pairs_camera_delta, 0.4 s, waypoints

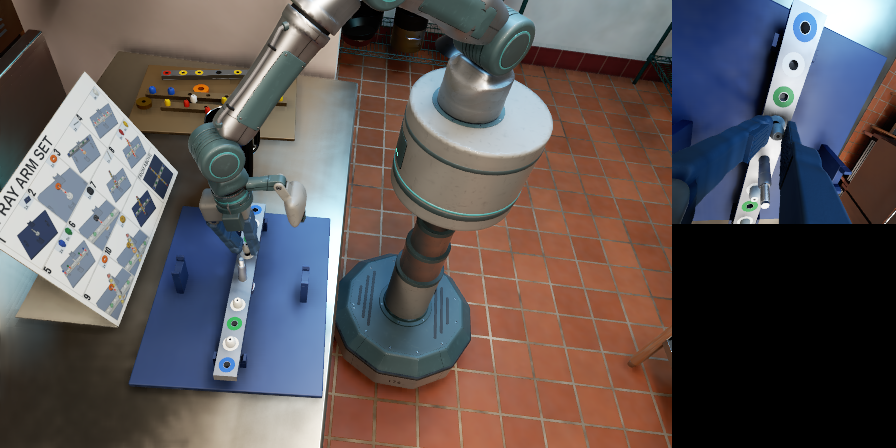R -171 44 995, 9 64 76, 100 -4 -9, 16. Base. Camera 1777, 10 -64 -76

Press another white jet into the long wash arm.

position x=-1 y=+5 z=+6 rotation rx=+0.1 ry=+0.3 rz=-0.2 grip=-10
